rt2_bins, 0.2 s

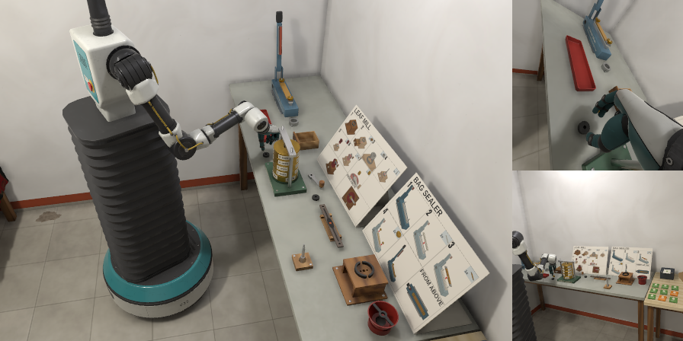R 513 -246 67, 0 0 -100, 91 41 0, 38, tips 15 20 125, 24 73 126, 7 73 125, -10 40 66, -21 38 59. Base. Camera -392 -1488 1215, 43 63 -65, 82 -57 0

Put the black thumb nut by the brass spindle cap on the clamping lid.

0 127 128 114 128 128 128 153 128 128 128 128 128 128 128 128 128 128 128 128 128 128 128 128 128 128
